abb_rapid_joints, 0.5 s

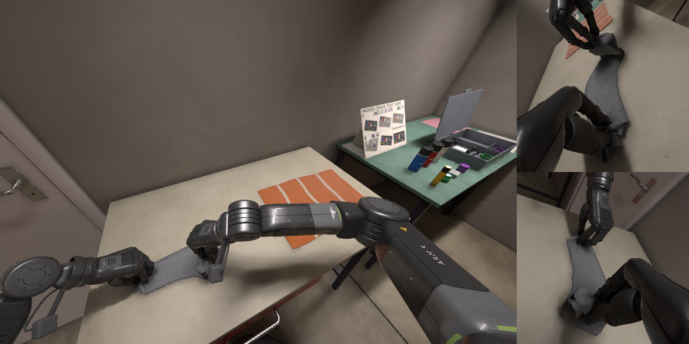R joints 71 13 -85 111 -126 59 -154, 328 146 222, 3 8 -100, 27 96 8, 1, tips 15 34 125, 21 50 125, 2 51 126, -13 47 122, -28 49 109. L joints -21 42 27 124 82 -80 -48, 289 326 164, 6 -8 -100, -55 83 -10, 2, tips 14 -35 125, 22 -50 126, 6 -53 126, -13 -48 122, -28 -49 109. Torso joints 305. Base. Camera 92 0 713, 78 -1 -63, -2 -100 0
T_ROB_R: MoveAbsJ [71.1,12.8,-85.3,110.9,-126.0,58.6,-154.4], vmax, fine, tool0;
T_ROB_R: g_MoveTo 0.7;
T_ROB_R: Set_thumb [15.0,34.5,125.3];
T_ROB_R: Set_index [21.2,49.6,125.4];
T_ROB_R: Set_middle [2.1,50.7,126.5];
T_ROB_R: Set_ring [-12.8,47.5,121.9];
T_ROB_R: Set_little [-27.8,49.2,109.3];
T_ROB_L: MoveAbsJ [-21.3,41.9,26.6,123.7,81.9,-80.0,-48.4], vmax, fine, tool0;
T_ROB_L: g_MoveTo 1.6;
T_ROB_L: Set_thumb [14.0,-34.8,124.8];
T_ROB_L: Set_index [21.7,-50.0,125.6];
T_ROB_L: Set_middle [6.3,-52.8,125.9];
T_ROB_L: Set_ring [-13.0,-48.3,121.7];
T_ROB_L: Set_little [-27.9,-48.8,109.2];
Set_torso [305.4];
Set_base [0.0,0.0,0.0];

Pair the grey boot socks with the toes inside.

T_ROB_R: MoveAbsJ [71.9,3.2,-90.3,94.8,-119.8,49.3,-165.2], vmax, fine, tool0;
T_ROB_R: g_MoveTo 0.0;
T_ROB_R: Set_thumb [21.4,80.2,99.5];
T_ROB_R: Set_index [18.1,24.0,112.3];
T_ROB_R: Set_middle [5.6,35.8,118.2];
T_ROB_R: Set_ring [-12.7,47.3,121.8];
T_ROB_R: Set_little [-27.7,49.2,109.3];
T_ROB_L: MoveAbsJ [-21.3,41.7,26.3,123.6,81.6,-79.8,-48.6], vmax, fine, tool0;
T_ROB_L: g_MoveTo 0.0;
T_ROB_L: Set_thumb [21.7,-79.4,99.4];
T_ROB_L: Set_index [18.0,-24.8,112.6];
T_ROB_L: Set_middle [5.1,-39.2,118.8];
T_ROB_L: Set_ring [-12.7,-47.0,121.1];
T_ROB_L: Set_little [-27.9,-48.7,109.2];
Set_base [0.0,-0.1,0.0];
